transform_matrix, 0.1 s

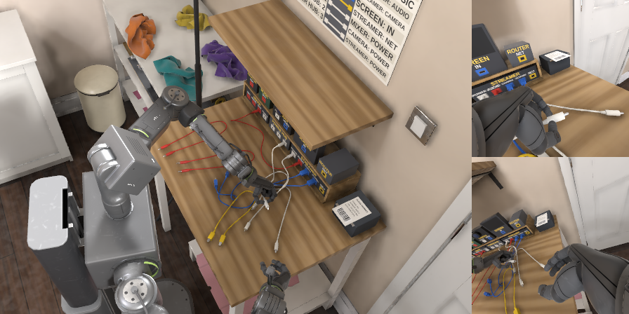R 429 -125 192, -21 86 -47, 91 0 -41, 23, tips 12 22 105, 20 57 105, 5 57 106, -8 34 56, -18 33 50. L 509 151 66, 0 -47 -88, -99 -11 6, 2, tips 14 -28 90, 15 -47 91, 5 -38 53, -9 -36 47, -18 -35 43. Base. Camera 160 -640 1395, 17 60 -78, 97 -23 4
right matrix: 0.346 0.914 -0.211 0.429 0.512 0.004 0.859 -0.125 0.786 -0.406 -0.467 0.192; gripper: 0.023; thumb: 0.012 0.022 0.105; index: 0.020 0.057 0.105; middle: 0.005 0.057 0.106; ring: -0.008 0.034 0.056; little: -0.018 0.033 0.050
left matrix: 0.124 -0.992 0.001 0.509 -0.874 -0.110 -0.473 0.151 0.469 0.057 -0.881 0.066; gripper: 0.002; thumb: 0.014 -0.028 0.090; index: 0.015 -0.047 0.091; middle: 0.005 -0.038 0.053; ring: -0.009 -0.036 0.047; little: -0.018 -0.035 0.043
base: 0.000 0.000 0.000

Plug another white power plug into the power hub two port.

right matrix: 0.346 0.914 -0.211 0.429 0.512 0.004 0.859 -0.125 0.786 -0.405 -0.467 0.192; index: 0.020 0.056 0.105; ring: -0.008 0.034 0.055
left matrix: 0.317 -0.944 0.090 0.518 -0.831 -0.323 -0.453 0.187 0.457 0.069 -0.887 0.066; gripper: 0.000; thumb: 0.015 -0.034 0.087; index: 0.016 -0.041 0.088; ring: -0.009 -0.036 0.046; little: -0.018 -0.034 0.044
